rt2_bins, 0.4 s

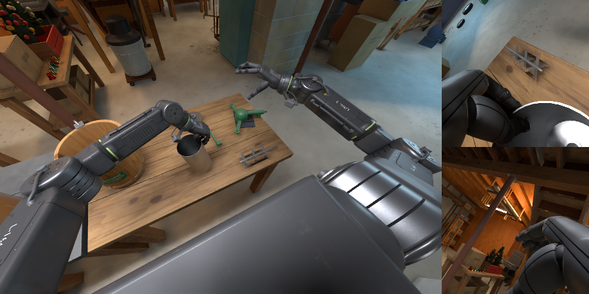R 503 -312 388, 53 64 -56, 51 29 81, 81, tips 13 -10 103, 18 89 104, 3 90 105, -10 90 102, -24 88 86. L 475 -121 191, 1 7 -100, 19 98 7, 0, tips 14 -34 104, 18 -44 105, 4 -42 105, -10 -36 100, -23 -41 92. Base. Camera 118 -33 695, 50 -24 -83, -44 -90 0

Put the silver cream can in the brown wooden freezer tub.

0 128 128 128 128 128 128 0 128 128 128 128 128 128 128 128 128 128 128 128 128 128 128 128 127 149 142 125 129 255 128 128 128 128 128 128 128 128 128 128 128 128 128 128 128 128 128 128
